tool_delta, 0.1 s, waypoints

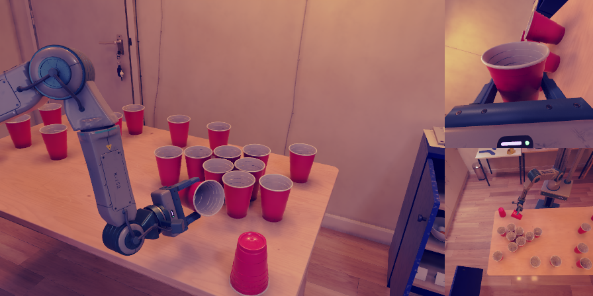R -50 497 765, 66 2 75, 27 93 -26, 73. Base. Camera 620, 1 43 90, 100 -3 0

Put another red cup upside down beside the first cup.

R536507481508495582499 B501500500
